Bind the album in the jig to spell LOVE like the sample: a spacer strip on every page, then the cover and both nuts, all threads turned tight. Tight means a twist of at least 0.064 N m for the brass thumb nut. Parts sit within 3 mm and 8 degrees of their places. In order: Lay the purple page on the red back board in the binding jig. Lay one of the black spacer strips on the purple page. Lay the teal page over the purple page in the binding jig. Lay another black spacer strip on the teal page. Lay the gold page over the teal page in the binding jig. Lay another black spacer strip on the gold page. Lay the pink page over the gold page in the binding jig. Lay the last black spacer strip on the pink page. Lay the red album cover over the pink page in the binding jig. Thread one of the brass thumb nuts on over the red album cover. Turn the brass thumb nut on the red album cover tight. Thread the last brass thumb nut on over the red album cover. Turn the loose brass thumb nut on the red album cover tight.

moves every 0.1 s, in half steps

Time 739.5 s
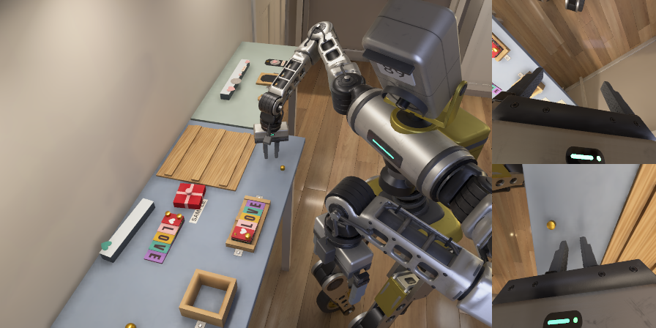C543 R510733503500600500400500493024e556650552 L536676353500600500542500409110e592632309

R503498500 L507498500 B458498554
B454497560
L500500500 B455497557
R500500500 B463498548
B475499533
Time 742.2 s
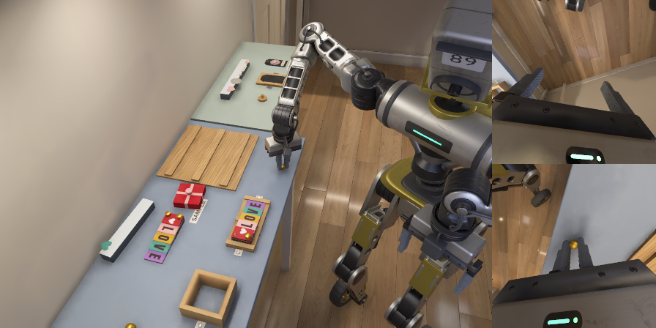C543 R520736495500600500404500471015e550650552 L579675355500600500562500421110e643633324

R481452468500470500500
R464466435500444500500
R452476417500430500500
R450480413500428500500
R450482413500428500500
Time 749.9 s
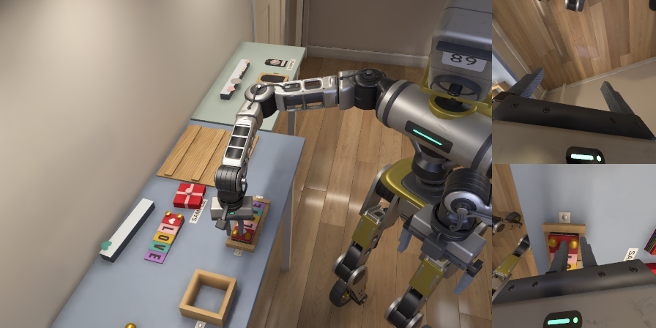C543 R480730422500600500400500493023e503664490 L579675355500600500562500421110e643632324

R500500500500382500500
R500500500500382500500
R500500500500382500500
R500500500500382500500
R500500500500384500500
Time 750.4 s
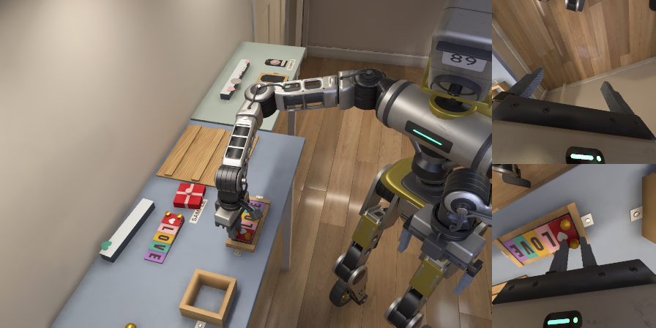C543 R480730422500600500464500407023e502664490 L579675355500600500562500421110e643632324

R500500500500384500500
R500500500500382500500
R500500500500382500500e498490499
R500500500500384500500
R500500500500392500500
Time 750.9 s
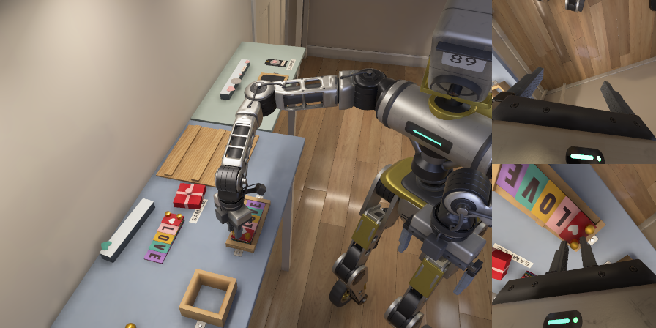C543 R480730422500600500567500426023e502663490 L579675355500600500562500421110e643633324

R500500500500432500500
R500500500500476500500
hold
hold
R500500500500550500488
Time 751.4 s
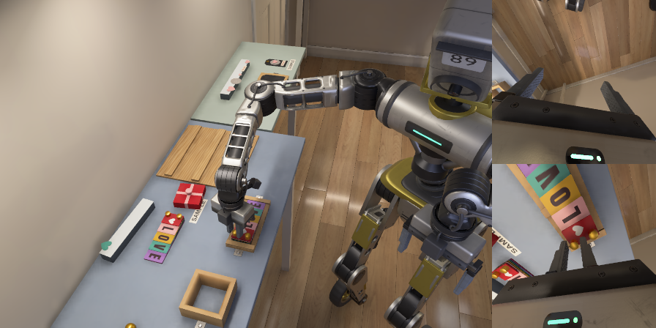C543 R480730422500600500578500437023e502663490 L579675355500600500562500421110e643633324

R500500500500600500500
R500500500500616500500
R499500502500618500500
R499500502500618500500
R499500502500618500495
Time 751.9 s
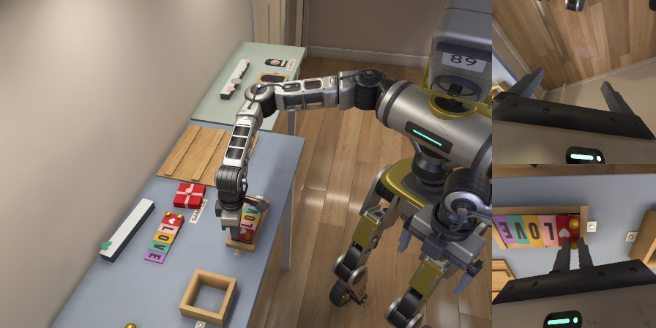C543 R480730422500600500478500402015e502664490 L579675355500600500562500421110e643633324

R499500502500618500500e500498500
R499500502500618500500
R499500502500618500500
R500500503500616500500
R500500503500616500500
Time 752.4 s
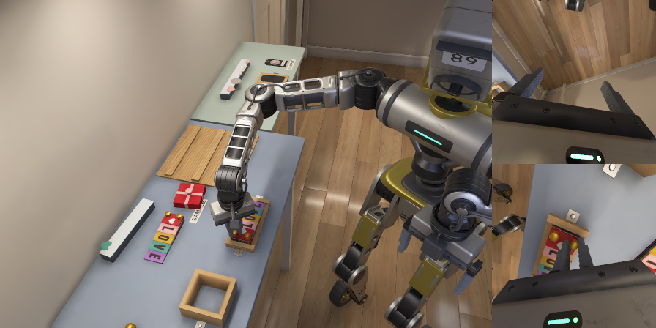C543 R480730422500600499403500477015e503665490 L579675355500600500562500421110e643632324

R500500503501618498500
R500500503501618498500e498498496
R500500503500618500500
R500500503500618500500
R500500503501618498500
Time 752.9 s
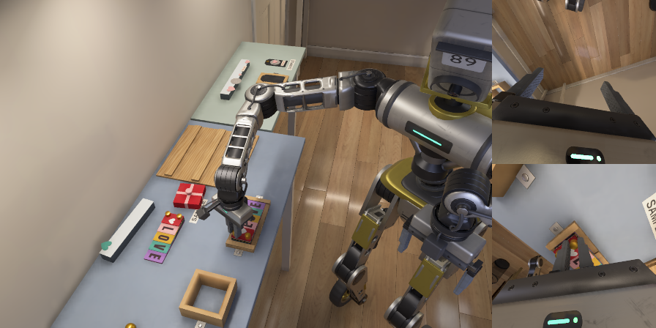C543 R480730422500600499437501578015e503665490 L579675355500600500562500421110e643633324

R500502503501616498500
R502500501501616498500
R502500501500618500500
R502500501502618501500
R500500503501618498500e500500500
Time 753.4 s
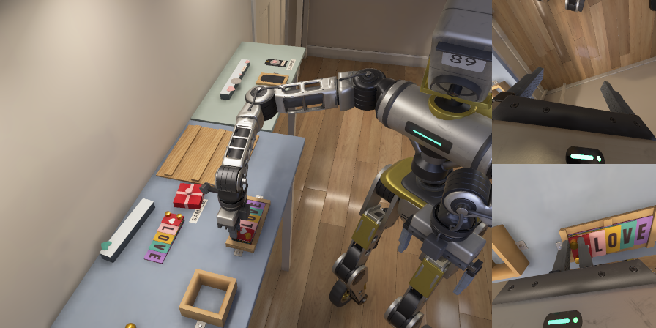C543 R480730422500600500543500590015e503667490 L579675355500600500562500421110e643633324

R499500502500618500500
R499500502500618500500
R502500501500608500500
R500500500500566500500
R500500500501524498500
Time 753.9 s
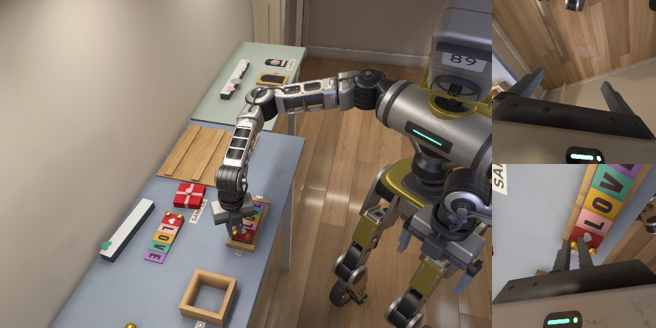C543 R480730422500600500596500527015e503668490 L579675355500600500562500421110e643633324

hold
hold
R500498500500450500510
R500498500500400500508
R500500500500384500500e499488502
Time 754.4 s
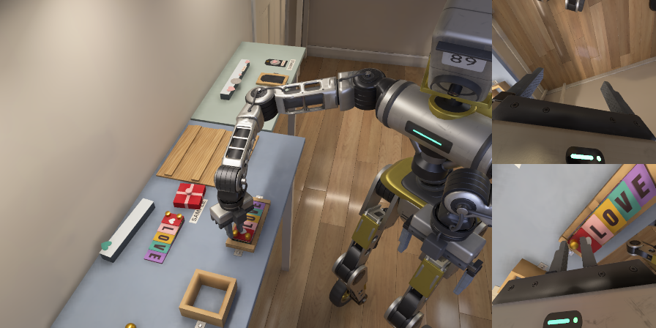C543 R480730422500600500574500568023e503667490 L579675355500600500562500421110e643633324

R500500500500382500500
R500500500500382500500
R500500500500382500500
R500500500500382500500
R500500500500382500500
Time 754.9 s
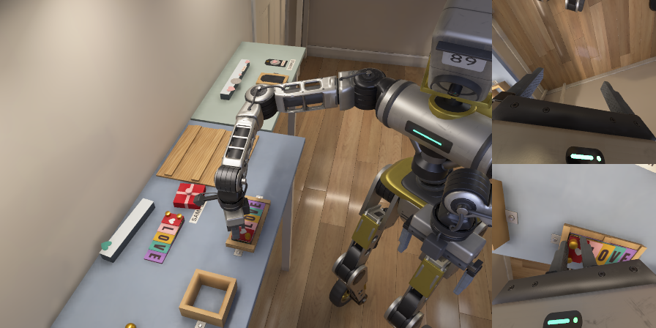C543 R480730422500600500470500595023e503666490 L579675355500600500562500421110e643632324

R500500500498384499500
R500500500498384499500
R500500500500382500500
R500500500500382500500
R501500498500382500500e498490499
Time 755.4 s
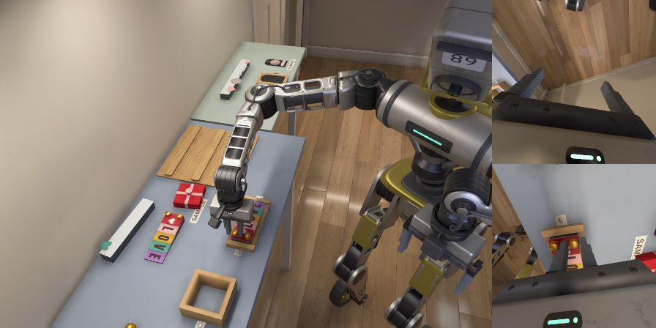C543 R480730422500600500403500526023e503665490 L579675355500600500562500421110e643632324

R500500500500384500500
R500498500500384500500
R500500500500382500500
R500500500500382500500
R500500500500382500500
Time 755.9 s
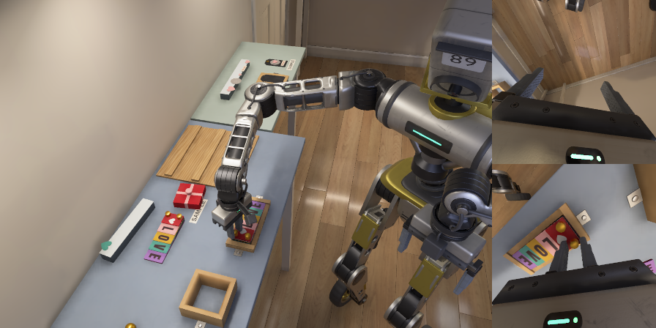C543 R480730422500600500435500424023e502664489 L579675355500600500562500421110e643633324

R500500500500382500500
R500500500500384500500
R500500500500384500500
R500500500500382500500e498492496
R500500500500382500500
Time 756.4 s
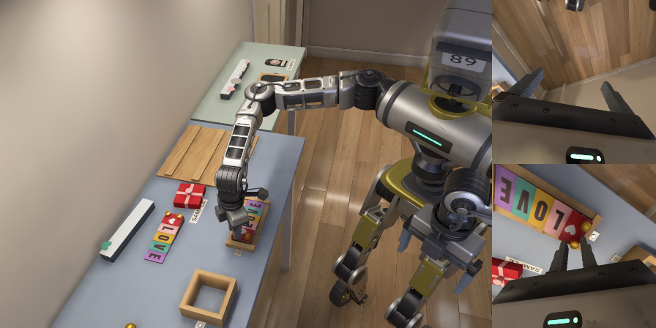C543 R480730422500600500550500414023e502663489 L579675355500600500562500421110e643633324

R500500500500392500500
R500500500500432500500
hold
hold
hold
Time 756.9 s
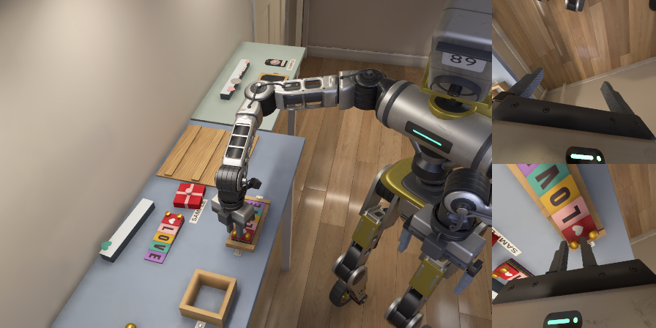C543 R480730422500600500581500441023e502663490 L579675355500600500562500421110e643633324

R500500500500550500488
R500500500500600500500
R500500500500616500500
R499502502500616500500
R499502502500618500495e500498500
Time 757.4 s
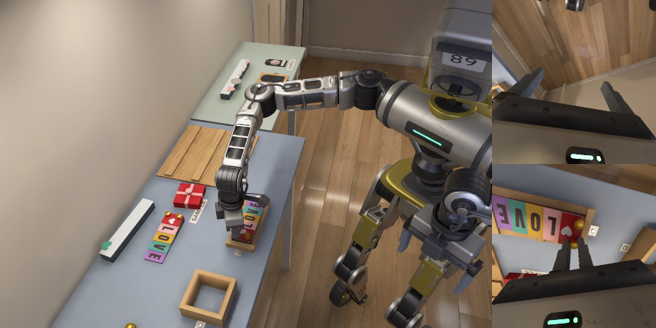C543 R480730422500600500501500400015e502664489 L579675355500600500562500421110e643633324

R499502502500618500500
R499502502500618500500
R499502502500618500500
R500502503500618500500
R500502503500616500500
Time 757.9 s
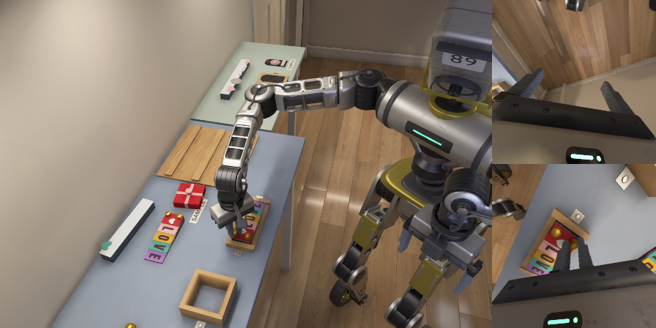C543 R480730422500600500410500456015e502664489 L579675355500600500562500421110e643633324

R500502503500616500500
R500502503500618500500
R500502503500618500500e500498503
R500502503501618498500
R500502503501618498500
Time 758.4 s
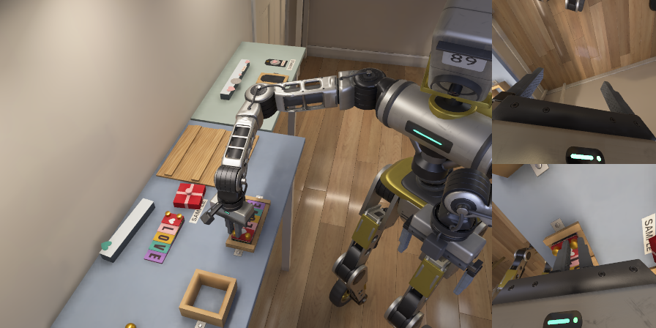C543 R480730422500600499422501562015e503665490 L579675355500600500562500421110e643632324

R500502503501618498500
R500502503500616500500
R502502501500616500500
R502502501501618498500
R502502501501618498500e500498500
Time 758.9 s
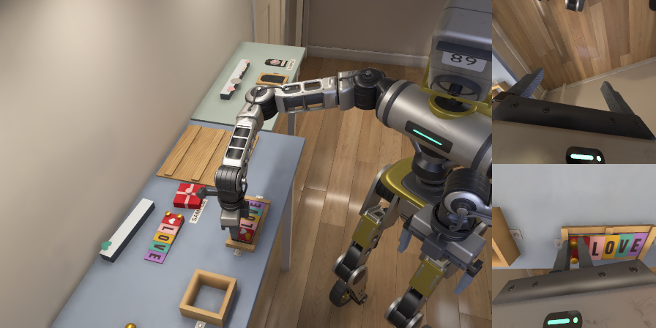C543 R480730422500600499522501598015e503667490 L579675355500600500562500421110e643632324

R502502501500618500500
R502502501500618500500
R502502501501616498500
R500502500501608498500
R500502500500568500500
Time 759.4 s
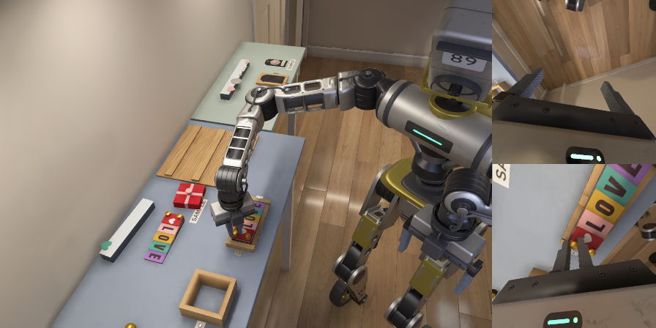C543 R480730422500600500595500530015e503667490 L579675355500600500562500421110e643632324

R500502500500524500500
hold
hold
R500502500500450500510
R500502500500400500508
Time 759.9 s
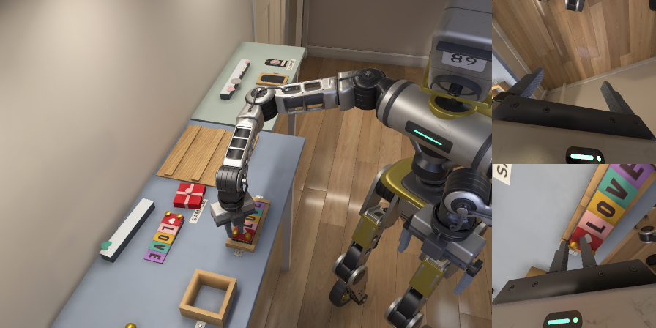C543 R480730422500600500587500549024e503667490 L579675355500600500562500421110e643632324

R500500500500382500500
R500498500500382500500
R500500500500382500500e499490502
R500500500500382500500
R498498499500382500500
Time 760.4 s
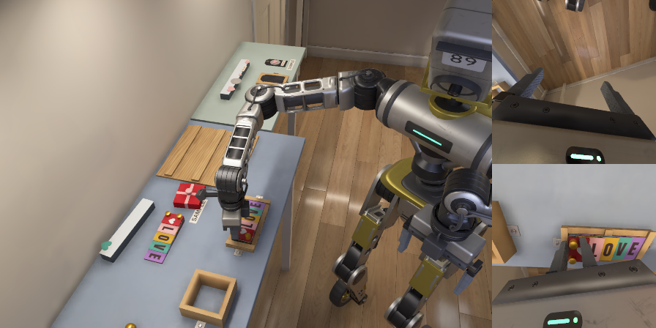C543 R480730422500600500492500600023e503666490 L579675355500600500562500421110e643633324

R500500500500382500500
R500500500500384500500
R500500500500384500500
R500500500500382500500
R500500500500382500500
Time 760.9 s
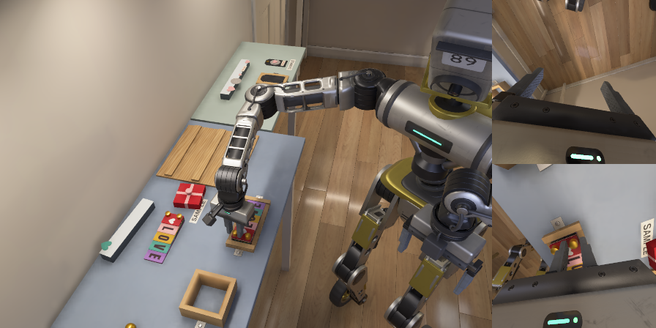C543 R480730422500600500407500536023e503665490 L579675355500600500562500421110e643633324

R500500500500382500500
R500500500500384500500e498490499
R500500500500384500500
R498498499500382500500
R500500500500382500500
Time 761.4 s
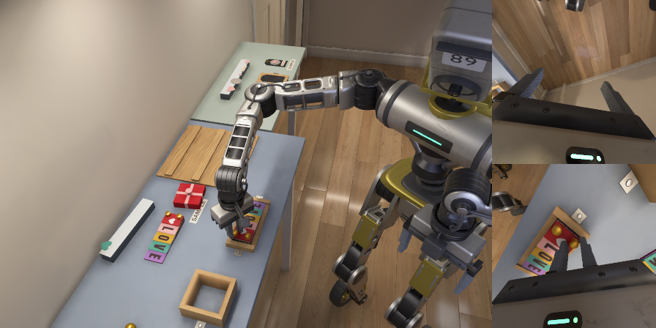C543 R480730422500600500427500432023e502664490 L579675355500600500562500421110e643633324

R500500500500382500500
R500500500500382500500
R500500500500384500500
R500500500500384500500
R500500500500382500500
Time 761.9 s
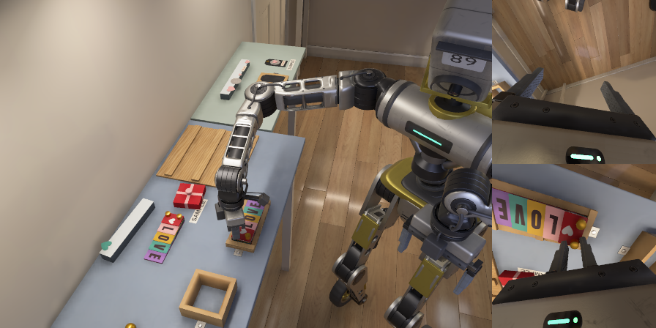C543 R480730422500600500530500404023e502664490 L579675355500600500562500421110e643633324

R500500500500382500500
R500500500500392500500e498490496
R500500500502434501500
R500500500502476501500
hold
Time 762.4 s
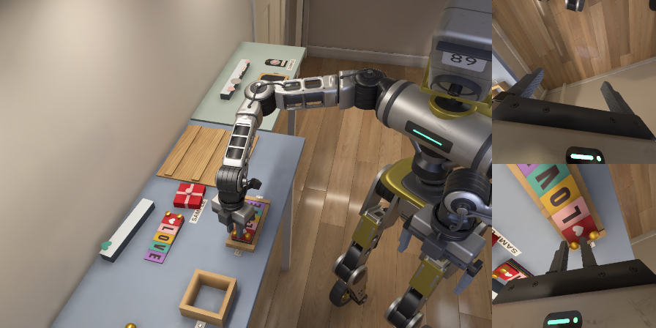C543 R480730422499600500581501441023e502662489 L579675355500600500562500421110e643632324

hold
R500500500500550500488
R500500500500600500500
R500500500500616500500
R499500502500618500500
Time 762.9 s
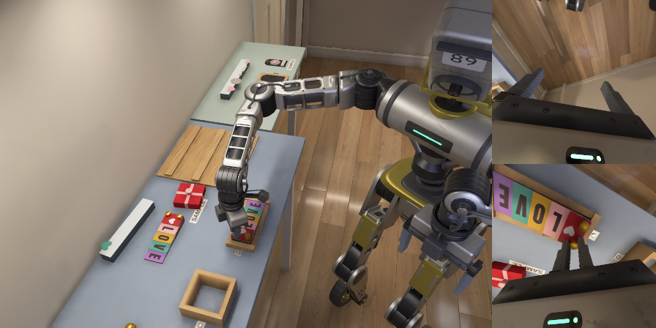C543 R480730422500600501523501403015e502663489 L579675355500600500562500421110e643632324

R499500502500618500500
R499502502500618500495
R499502502500618500500
R499502502500618500500
R500502503500618500500e499494502
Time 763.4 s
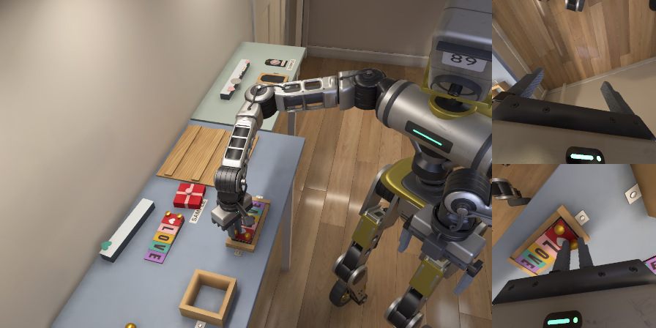C543 R480730422501600500422501437015e503665489 L579675355500600500562500421110e643632324

R500502503502618501500
R500502503502616501500
R500502503500616500500
R500500503500618500500
R500500503501618498500
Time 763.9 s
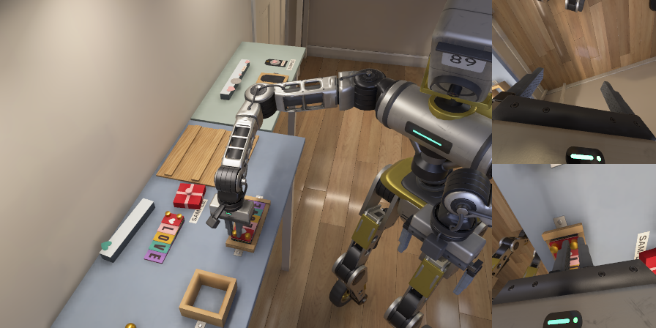C543 R480730422500600500410500543015e502665489 L579675355500600500562500421110e643633324

R500502503501618498500
R502502504500618500500
R502502504502616501500
R500502503501616498500
R500502503501618498500
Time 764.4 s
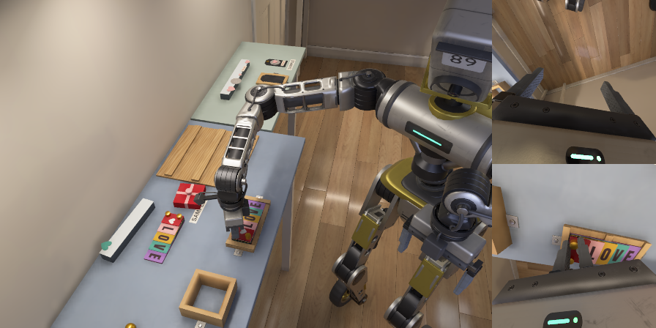C543 R480730422500600499488501599015e503666490 L579675355500600500562500421110e643633324

R500502503500618500500
R502502501500618500500e500498500
R502502501501618498500
R502502501501616498500
R500502500500608500500
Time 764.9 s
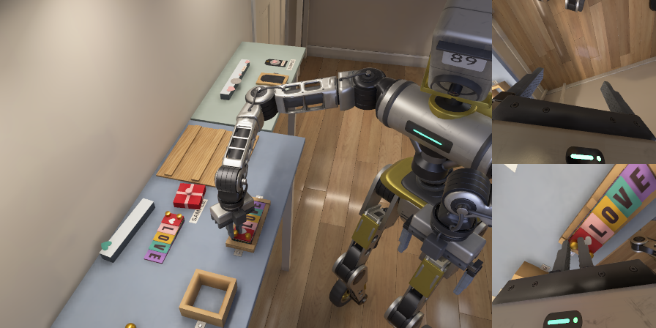C543 R480730422500600500589500545015e503667490 L579675355500600500562500421110e643632324

R500502500500568500500
R500502500500524500500
hold
hold
R500502500500450500510
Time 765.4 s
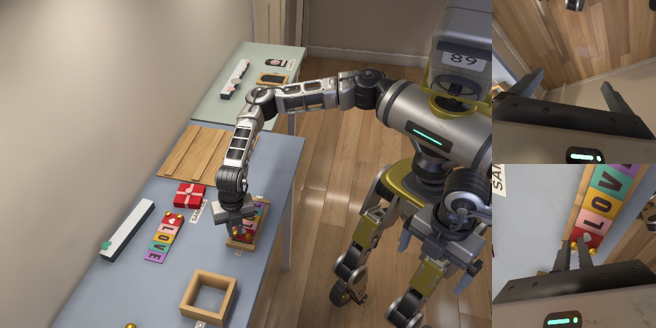C543 R480730422500600500595501531015e503667490 L579675355500600500562500421110e643632324

R500502500500400500508
R500500500500382500500
R500498500500382500500
R500500500500382500500
R498500499500382500500
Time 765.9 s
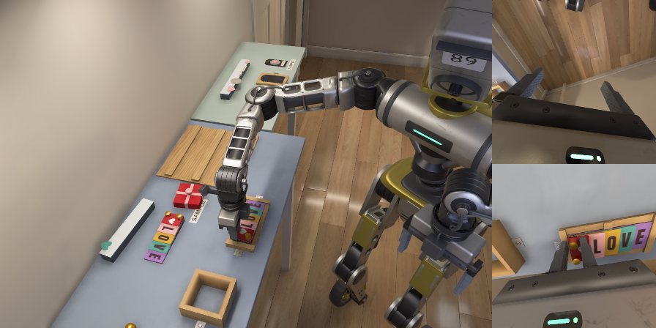C543 R480731422500600500515500599023e503667490 L579675355500600500562500421110e643632324

R498500499500384500500e498490499
R500498500500384500500
R500498500500382500500
R500500500500382500500
R500500500500382500500
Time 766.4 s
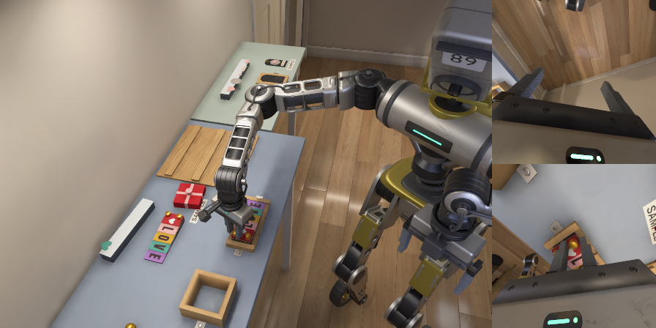C543 R480731422500600500424500565023e503665490 L579675355500600500562500421110e643632324

R500500500500382500500
R501500498500382500500
R500500500500384500500
R500500500500384500500
R500500500500382500500e498490499
